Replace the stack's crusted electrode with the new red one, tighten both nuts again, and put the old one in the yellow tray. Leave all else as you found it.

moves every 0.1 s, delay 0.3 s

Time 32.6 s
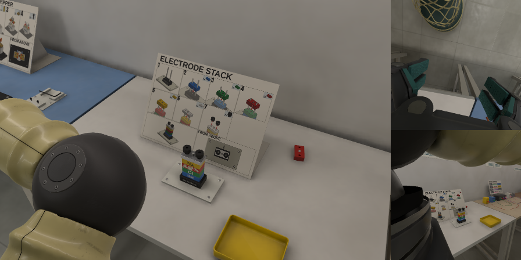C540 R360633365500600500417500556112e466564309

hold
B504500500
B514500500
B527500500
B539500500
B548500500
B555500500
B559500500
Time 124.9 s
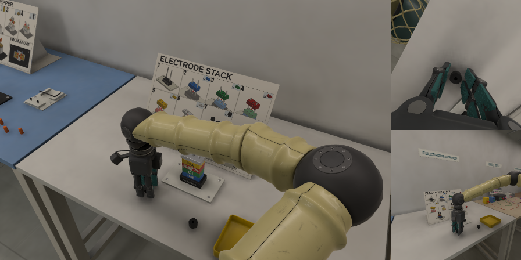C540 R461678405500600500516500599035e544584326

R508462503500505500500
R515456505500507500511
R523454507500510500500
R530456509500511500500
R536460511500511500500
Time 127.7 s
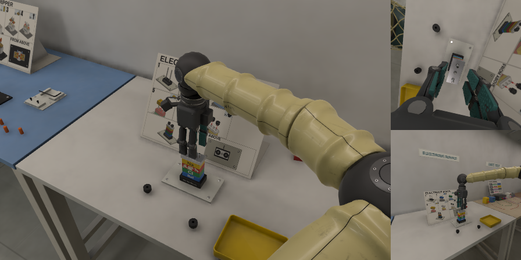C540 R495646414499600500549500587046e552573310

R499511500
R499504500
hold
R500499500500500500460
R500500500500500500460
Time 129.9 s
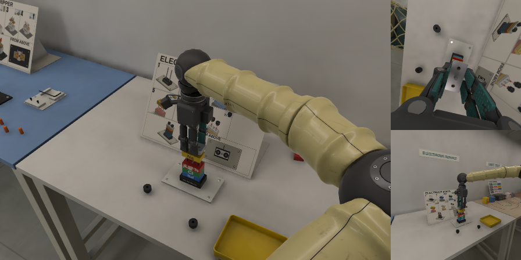C540 R495643414499600500549500587032e551571309

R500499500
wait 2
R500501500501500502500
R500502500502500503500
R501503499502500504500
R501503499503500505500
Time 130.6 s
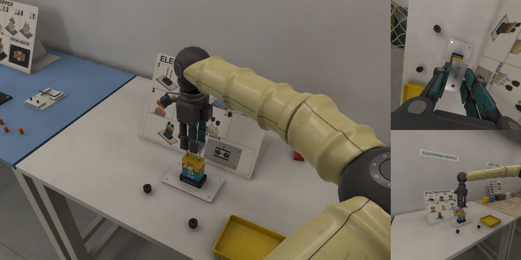C540 R495642415500600500549500587032e551570309

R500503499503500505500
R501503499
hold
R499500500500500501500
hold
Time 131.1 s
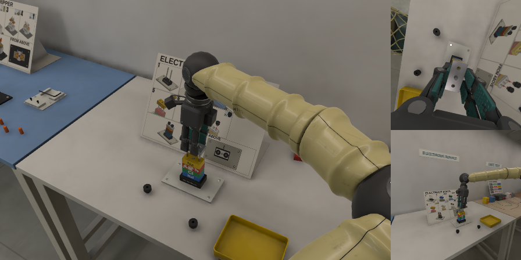C540 R495644414492600504549500587032e555574306

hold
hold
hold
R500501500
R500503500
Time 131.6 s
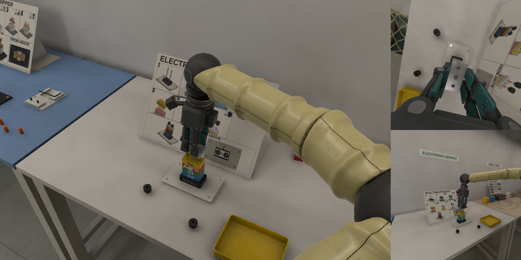C540 R496644414491599505549500587032e555574305

R500505500
R499506500
R499506499
R500506500
R500504500
R500501500
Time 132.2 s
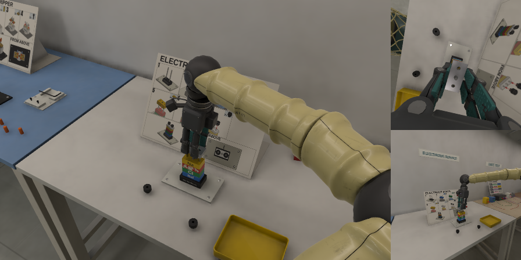C540 R496646414491599505549500587032e555575305

hold
hold
R500501500
R499504500
R499506500
R500508500
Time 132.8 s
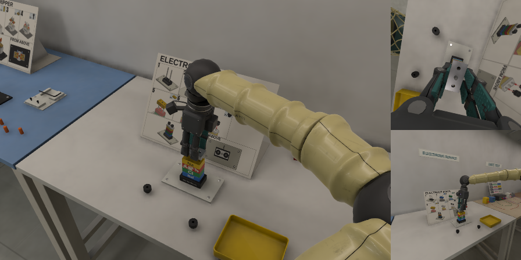C540 R496648414491599505549500587032e556576306

R500509500
R500509500
R499506500
R499504500
hold
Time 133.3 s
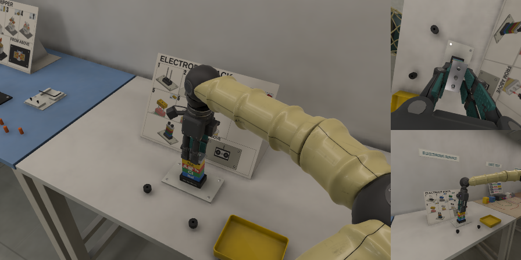C540 R496652414491599505549500587032e556578306

hold
R500502500500500500515
R500502500500500500510
hold
R499500500
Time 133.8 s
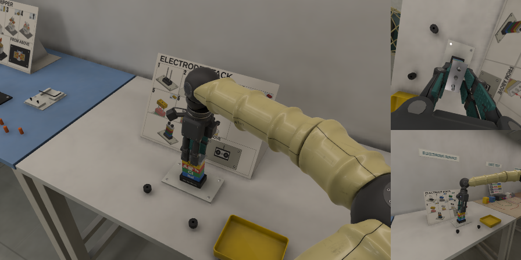C540 R496653414491600504549500587032e556578306

R499501500500500499500
R499504500499500497500
R499506500498500495500
R499508501497500494500e492499512
R500507501497500495500
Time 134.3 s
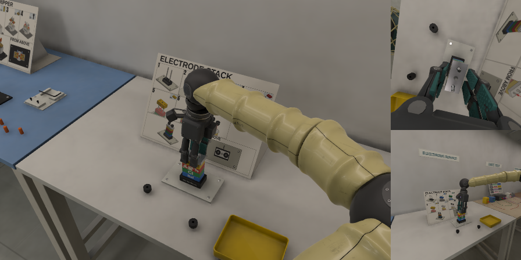C540 R496654414492600504549500587042e556578307

R499507500
R499504500
hold
hold
R500500500500500500460
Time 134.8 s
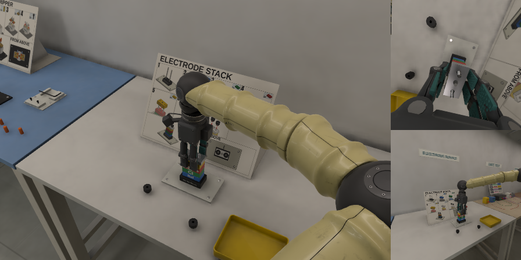C540 R495658414499600500549500587042e553578311

R500500500500500500460
R500500500500500500464
hold
hold
hold
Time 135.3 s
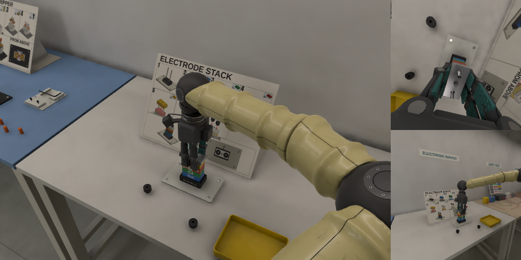C540 R495659414499600500549500587032e553578311

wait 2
R499495500
R499489500
R500481500
R500475500
R499474500
R499476500
R500481500
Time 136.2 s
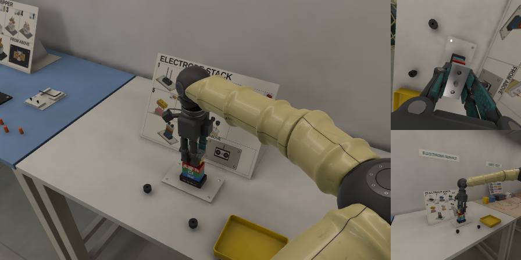C540 R495654414499600500549500587032e553576311

R500487500
R500493500
hold
hold
hold
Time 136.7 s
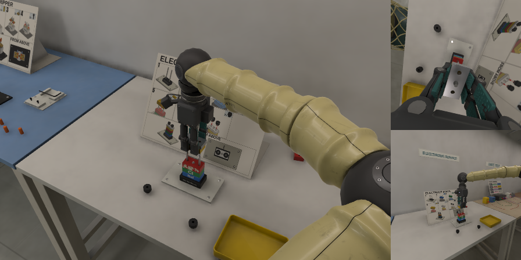C540 R495643414499600500549500587032e552571309

R496497495
R493494489
R488496479
R484504471
R482520467
R482535468e509511493
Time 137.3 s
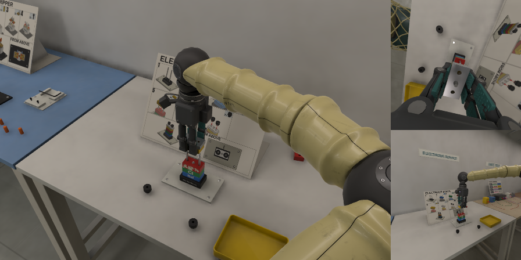C540 R494642412500600500549500587032e552569307

R484547474e509519499
R489553481e507523504
R493552488e505521506
R496546493e503521508
R498535497
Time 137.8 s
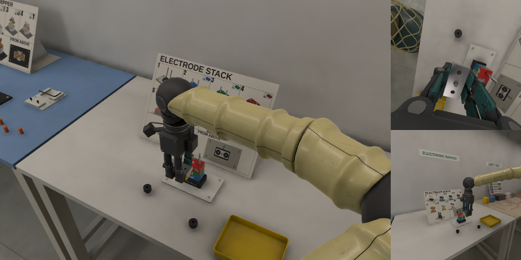C540 R485655396500600500549500587032e556572303

R499526499
R500516499
R500509500
hold
R499502500
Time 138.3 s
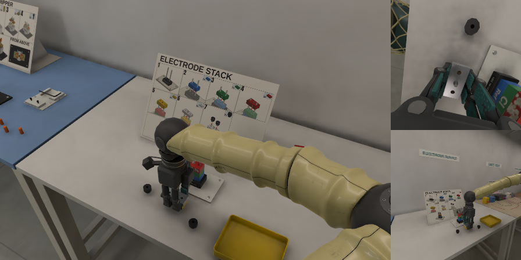C540 R483678393499600500549501587032e557583307

hold
hold
R500502500500500500515
R500502500500500500513
R500502500
hold
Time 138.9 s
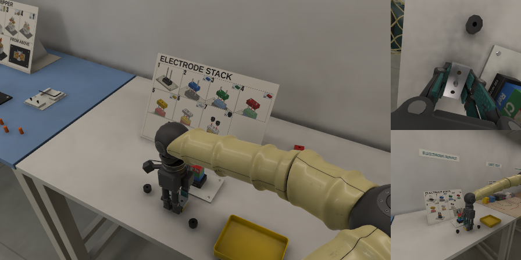C540 R483680393499600500549500587032e558583307

hold
hold
R500495500500500500500
R500486500
R500474500
R500463501
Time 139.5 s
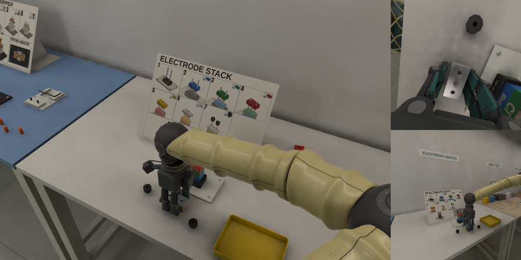C540 R483680393500600500549500587045e557583307

R502453504
R504446509e496479492
R509445518e494480496
R514448526e492483502
R517457533e490488508
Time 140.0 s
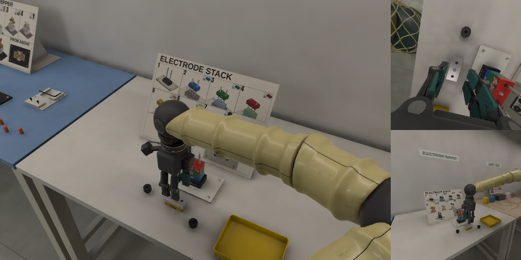C540 R483661394500600500549500587045e557575303

R519469535e490494512
R518487532
R514502525
R508512515
R502514506
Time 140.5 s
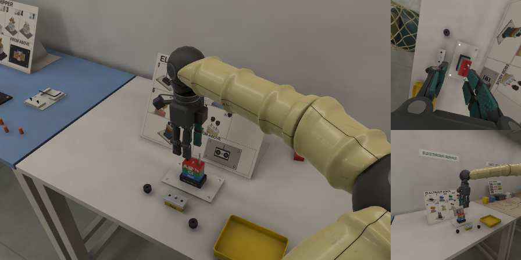C540 R492638409499600500549501587045e553568305

R500509500
hold
hold
hold
R499506501
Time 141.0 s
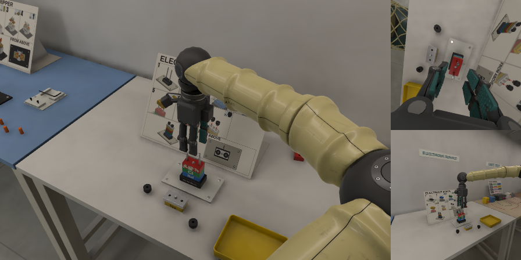C540 R495643414499600500549500587045e551571309

R499514500
R500524500
R500531500
R500533500
R500530500
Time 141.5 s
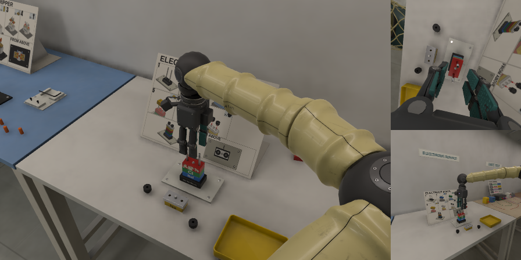C540 R495647414500600500549500587045e552572310

R499522500
R500514500
R500506500
hold
hold
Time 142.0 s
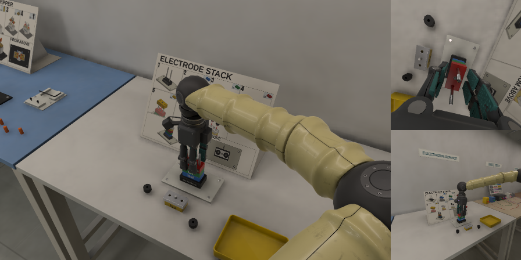C540 R495661414499600500549500587045e553578312

R499500500500500500460
R499500500500500500460
R500500500500500500460
R500499500500500500468
hold
R500500500
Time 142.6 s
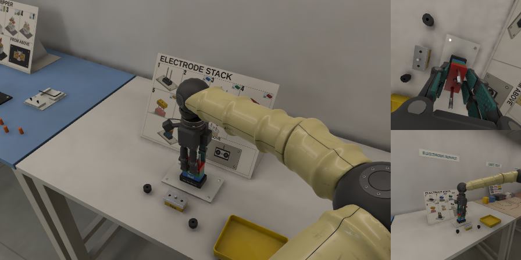C540 R495663414500600500549500587038e553579312

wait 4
R501500500
hold
hold
R501495500
R501490500
R501483500
R501478500
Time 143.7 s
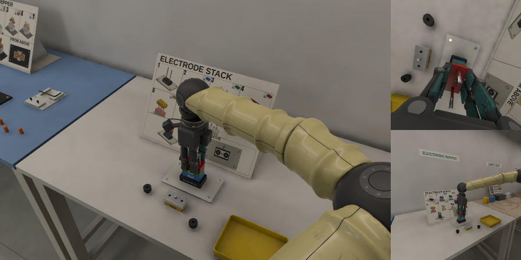C540 R495663414499600500549501587031e553579312

R501473500
R501472500
R501473501
R501476501
R500482501
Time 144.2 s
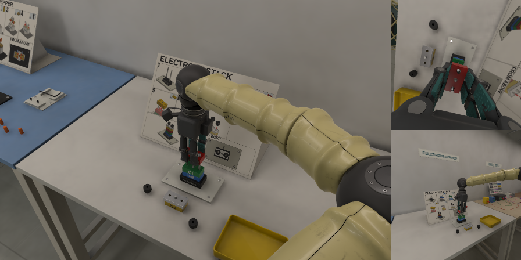C540 R495652414499600500549501587031e552575311

R500488500e500498499
R499493500
hold
hold
hold
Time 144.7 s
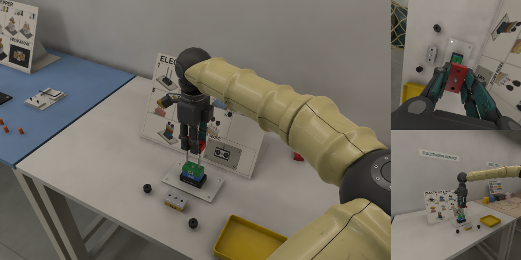C540 R495643414500600500549500587031e551571309

hold
R503498495500501500500
R507497489500502500500
R511496481500503500500
R516496475500505500500
R521497467500508500500
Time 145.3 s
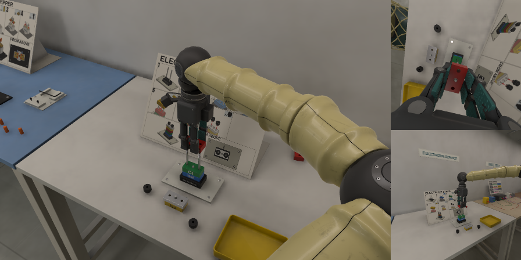C540 R496642414500600500550500587031e552570308

R525500460500511500500
R528504455499513500500
R529507454499514500500
R529511454499515500500e520509450
R529513454499515500500e518513451
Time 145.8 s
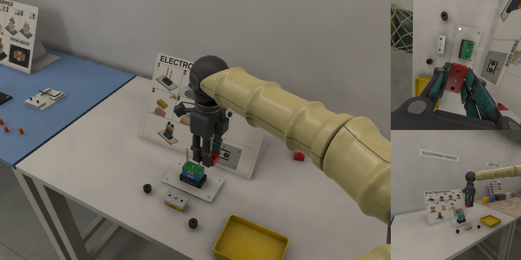C540 R504641401500600501558500581031e560569292

R529518455499515500500
R528522457499515500500
R524525461499513500500
R520528467499511500500
R515529477500508499500
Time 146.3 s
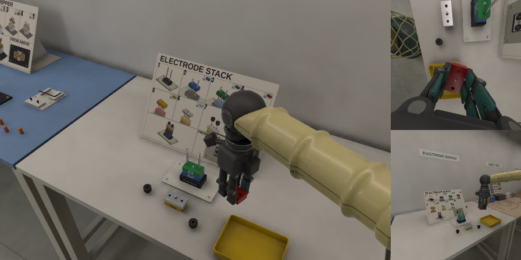C540 R521648373500600501579500561031e570574264

R509527486500506500500
R504521493499504500500
R501514498
R499507500
hold
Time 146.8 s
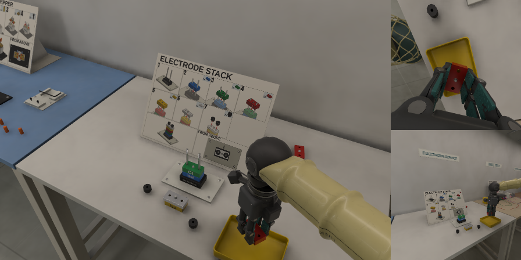C540 R530663357499600501589500545031e574582248

hold
hold
hold
hold
hold
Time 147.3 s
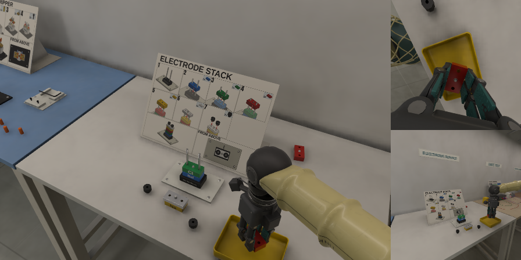C540 R531667357500600500590501543031e574584248

R499499501
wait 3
R499504500
R499510500e502507501
R500517500
R500521500
R499520500501500500500
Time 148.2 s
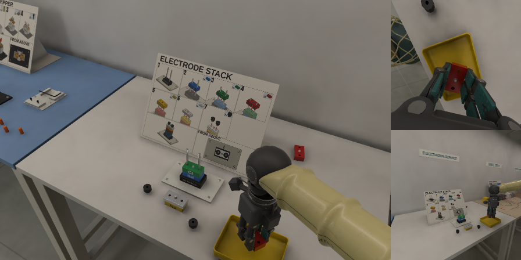C540 R530667357500600500590501543031e574584248

R499515500
R500510500
R500507500
hold
hold
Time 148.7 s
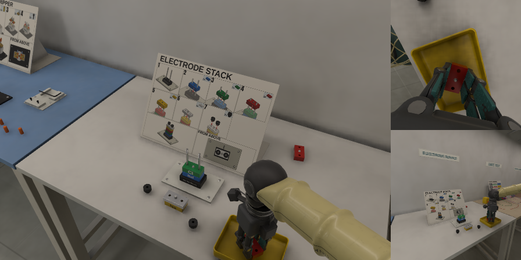C540 R530677357500600500590500544031e575588250

R499501500500500500515
R499501500500500500514
hold
hold
hold
